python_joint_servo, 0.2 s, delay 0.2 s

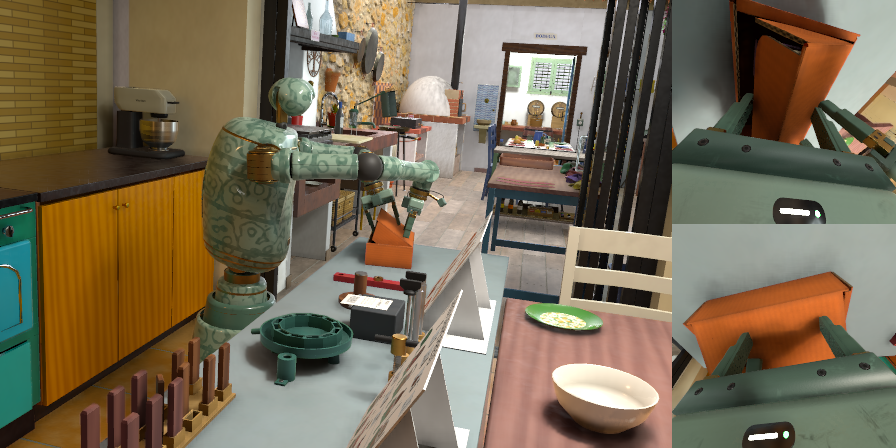R joints 107 0 -102 54 -104 109 21, 561 3 890, -21 2 -98, -6 -100 -1, 94. L joints 98 32 -91 121 92 -95 23, 490 60 890, 37 -16 -91, 92 -9 39, 81. Torso joints 232. Base. Camera 413 -2219 1372, -4 98 -21, 100 6 7
right.servo_j([1.859, -0.003, -1.777, 0.941, -1.820, 1.894, 0.366])
right.gripper.move(0.094)
left.servo_j([1.716, 0.555, -1.588, 2.104, 1.601, -1.655, 0.399])
left.gripper.move(0.081)
torso.move(0.232)
base.move(0.000, 0.000, 0.000)

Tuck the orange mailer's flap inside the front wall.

right.servo_j([1.850, -0.012, -1.788, 0.937, -1.823, 1.895, 0.354])
left.servo_j([1.721, 0.540, -1.573, 2.029, 1.685, -1.645, 0.331])
left.gripper.move(0.080)
